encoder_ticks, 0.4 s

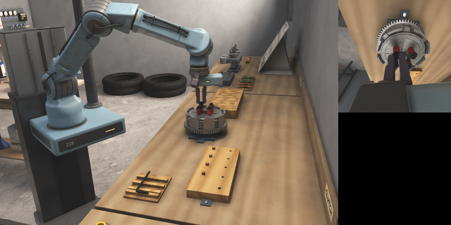R joints -5 46 44 80 -55 78 -108, 570 293 114, 0 1 -100, 66 75 0, 9. Torso joints 482. Base. Camera 1306 -438 460, -73 59 -35, 64 77 -5
1986,2573,2546,2961,1424,2940,821,9,482,0,0,2048

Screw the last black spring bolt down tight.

1928,2544,2439,2961,1517,2906,1331,0,482,0,0,2048
